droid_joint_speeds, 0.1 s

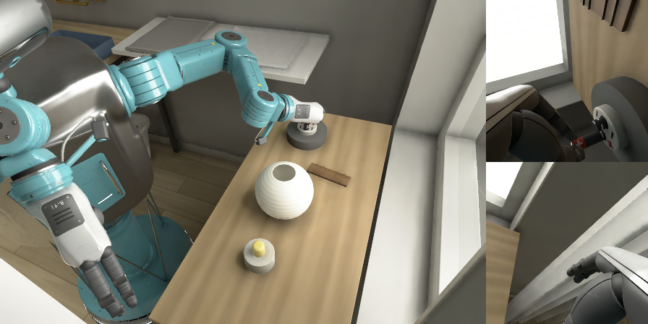R joints 113 1 -65 99 60 -115 84, 507 49 235, 0 0 -100, 100 0 0, 96, tips 15 -12 123, 21 106 124, 4 106 125. L joints -49 63 57 136 12 -111 32, 264 627 88, -58 62 -53, -73 -69 0, 2, tips 15 -33 125, 16 -55 126, 6 -45 63. Torso joints 140. Base. Camera 798 122 640, -62 32 -71, 53 84 -9

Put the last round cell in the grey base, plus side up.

[0.00, 0.00, 0.00, 0.00, 0.00, 0.00, 0.00, 0.00, 0.000, 0.000, 0.000, 0.000, 0.000, 0.000, 0.000, 0.000, 0.000, -0.01, 0.01, -0.17, -0.04, -0.07, 0.06, 0.13, 1.00, 0.000, 0.000, 0.000, 0.000, 0.000, 0.000, 0.000, 0.000, 0.000, 0.000, 0.000, 0.000, 0.00]
